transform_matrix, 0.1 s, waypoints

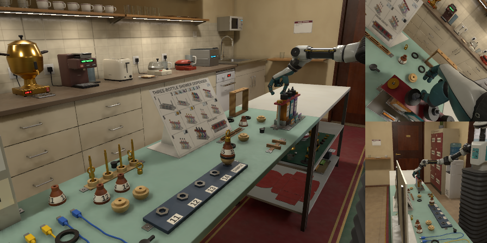R 449 -661 170, 0 0 -100, 99 -15 0, 29, tips 13 33 121, 24 77 125, 6 78 125, -10 40 66, -22 39 59. Base. Camera 348 835 459, 39 -87 -29, -92 -40 -3
matrix: 0.149 0.989 0.002 0.449 0.989 -0.149 -0.002 -0.661 -0.001 0.002 -1.000 0.170; gripper: 0.029; thumb: 0.013 0.033 0.121; index: 0.024 0.077 0.125; middle: 0.006 0.078 0.125; ring: -0.010 0.040 0.066; little: -0.022 0.039 0.059
base: 0.000 0.000 0.000

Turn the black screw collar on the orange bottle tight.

matrix: 0.024 1.000 -0.001 0.435 1.000 -0.024 0.008 -0.642 0.008 -0.002 -1.000 0.170; gripper: 0.052; thumb: 0.011 0.009 0.124; little: -0.021 0.039 0.059
base: 0.000 0.001 0.001
